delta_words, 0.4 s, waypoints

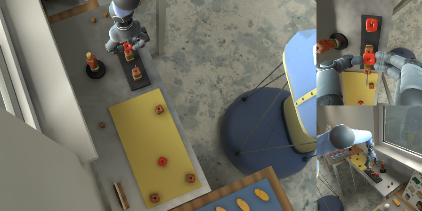R -112 1210 582, -1 100 0, 92 1 38, 27, tips 0 -26 159, 15 24 160, -15 23 160. Base. Camera 1342, 0 96 28, 100 0 0

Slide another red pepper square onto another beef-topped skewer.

R down 44 close 15t500503499i500498500m500498499 B500500500
